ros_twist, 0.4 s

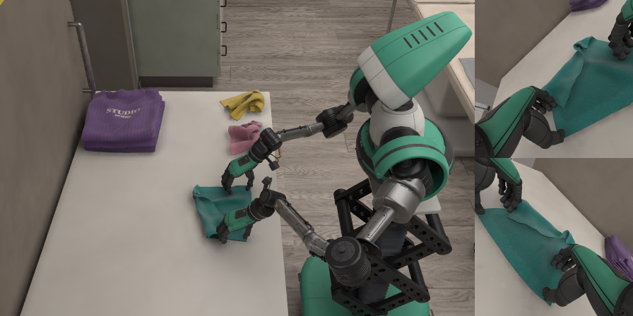R 496 -70 818, 4 2 -100, 96 27 4, 47, tips 15 16 124, 21 78 126, 4 78 126, -13 78 122, -28 80 109. L 506 135 817, 3 -1 -100, -100 7 -3, 47, tips 15 -16 124, 21 -78 125, 4 -78 125, -12 -78 122, -27 -80 109. Base. Camera 498 1239 2139, 0 -74 -67, -100 -1 1

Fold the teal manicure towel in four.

right_twist: {linear: {x: 0.007, y: 0.001, z: 0.000}, angular: {x: 0.00, y: 0.00, z: 0.00}}
right_gripper: {position: 0.033}
right_thumb: {thumb_x: -0.001, thumb_y: 0.016, thumb_z: 0.000}
right_index: {index_x: 0.001, index_y: -0.022, index_z: 0.000}
right_middle: {middle_x: 0.000, middle_y: -0.024, middle_z: 0.000}
right_ring: {ring_x: 0.000, ring_y: -0.021, ring_z: 0.000}
right_little: {little_x: 0.002, little_y: -0.022, little_z: 0.000}
left_twist: {linear: {x: 0.008, y: -0.001, z: 0.001}, angular: {x: 0.00, y: 0.00, z: 0.00}}
left_gripper: {position: 0.035}
left_thumb: {thumb_x: -0.001, thumb_y: -0.012, thumb_z: -0.001}
left_index: {index_x: 0.000, index_y: 0.021, index_z: 0.000}
left_middle: {middle_x: 0.000, middle_y: 0.020, middle_z: 0.000}
left_ring: {ring_x: 0.002, ring_y: 0.020, ring_z: -0.001}
left_little: {little_x: 0.000, little_y: 0.018, little_z: 0.000}
cmd_vel: {linear: {x: 0.000, y: 0.000}, angular: {z: 0.000}}
